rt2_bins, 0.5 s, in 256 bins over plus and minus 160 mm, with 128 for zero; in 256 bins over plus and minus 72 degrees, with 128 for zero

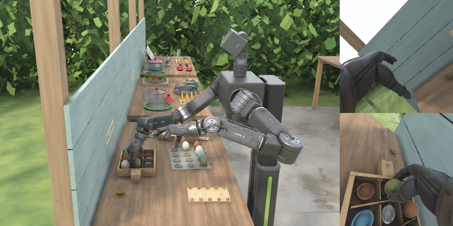R 562 39 62, 0 0 -100, 57 82 0, 35, tips 13 15 104, 21 63 106, 5 63 105, -9 36 47, -18 35 43. L 420 401 321, 57 -5 -82, -81 7 -57, 81, tips 13 11 103, 20 -89 104, 5 -90 105, -8 -34 56, -18 -32 50. Base. Camera 437 1704 882, -3 -95 -32, -100 3 0

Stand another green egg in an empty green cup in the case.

0 128 128 123 128 128 128 190 128 128 128 128 128 128 128 128 128 128 128 128 128 128 128 128 128 128 128 128 128 0 128 128 128 128 128 128 128 128 128 128 128 128 128 128 128 128 128 128
